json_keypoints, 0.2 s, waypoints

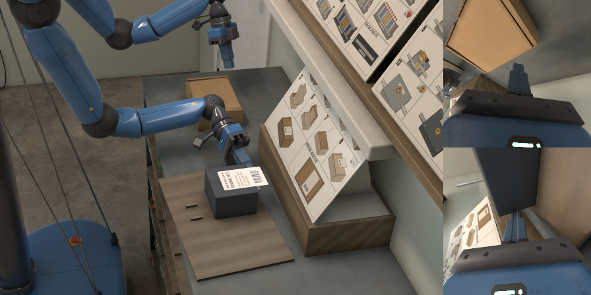R 573 -343 54, 26 -90 -34, -9 33 -94, 0. L 622 99 128, 15 -34 -93, 77 63 -11, 0. Base. Camera 160 -1668 1124, 20 79 -59, 97 -22 3
{"right": {"points": [541.6, -234.9, 95.1, 573.8, -346.5, 63.2, 572.0, -339.9, 44.4]}, "left": {"points": [604.4, 139.0, 239.8, 629.5, 104.9, 127.0, 614.2, 92.2, 129.2]}, "base": [0.0, 0.0, 0.000]}

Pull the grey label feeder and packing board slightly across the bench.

{"right": {"points": [539.6, -234.6, 95.1, 570.9, -346.4, 63.2, 569.1, -339.7, 44.2]}, "left": {"points": [602.5, 139.7, 240.3, 627.7, 105.6, 127.6, 612.4, 93.0, 129.8]}, "base": [0.1, 0.0, 0.000]}
